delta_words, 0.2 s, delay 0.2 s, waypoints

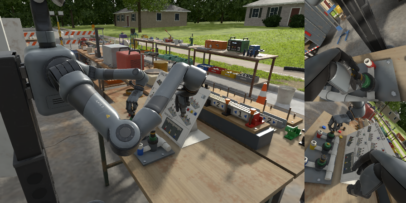R 134 388 797, 0 100 0, -12 0 99, 37, tips 16 20 123, 26 74 124, 6 74 125, -13 40 66. L -128 524 1083, 1 100 0, 47 0 88, 22, tips 17 -28 123, 25 -66 125, 6 -67 125, -14 -43 56. Base. Camera 665, 0 39 92, 100 0 0

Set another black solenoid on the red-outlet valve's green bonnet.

R away 1 open 1t499500500i500500501m500500500r500500500 L away 2 ccw 6 open 12t500509500i501492499m500492499r500502504 B500500500
